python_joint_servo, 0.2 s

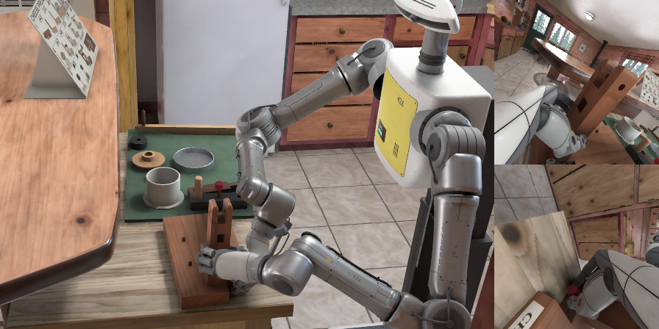R joints 61 10 -68 86 -149 62 157, 565 187 26, 66 -16 -73, -4 97 -25, 8, tips 16 34 134, 17 67 135, 7 49 67, -11 47 60. L joints 8 41 -13 120 65 -42 54, 593 191 137, 6 -91 -42, -100 -5 -3, 42, tips 15 -30 133, 26 -88 136, 7 -88 136, -11 -89 132. Torso joints 797. Base. Camera 812 1472 1163, -18 -84 -52, -98 18 5
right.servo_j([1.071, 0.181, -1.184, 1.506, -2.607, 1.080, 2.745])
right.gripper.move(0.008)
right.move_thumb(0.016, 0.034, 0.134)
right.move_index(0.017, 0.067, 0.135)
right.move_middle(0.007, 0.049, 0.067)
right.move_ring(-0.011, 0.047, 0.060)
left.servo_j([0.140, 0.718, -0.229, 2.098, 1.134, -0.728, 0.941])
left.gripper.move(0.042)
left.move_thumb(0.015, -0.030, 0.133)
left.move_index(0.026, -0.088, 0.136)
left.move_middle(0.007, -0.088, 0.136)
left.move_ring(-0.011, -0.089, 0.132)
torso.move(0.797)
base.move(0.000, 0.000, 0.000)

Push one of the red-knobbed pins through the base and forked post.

right.servo_j([1.079, 0.187, -1.192, 1.502, -2.602, 1.069, 2.745])
right.gripper.move(0.000)
right.move_thumb(0.020, 0.066, 0.121)
right.move_index(0.023, 0.035, 0.120)
right.move_middle(0.007, 0.048, 0.068)
left.servo_j([0.143, 0.725, -0.239, 2.087, 1.158, -0.742, 0.935])
left.gripper.move(0.027)
left.move_thumb(0.017, -0.056, 0.124)
left.move_index(0.024, -0.060, 0.131)
left.move_middle(0.007, -0.068, 0.133)
left.move_ring(-0.011, -0.083, 0.131)
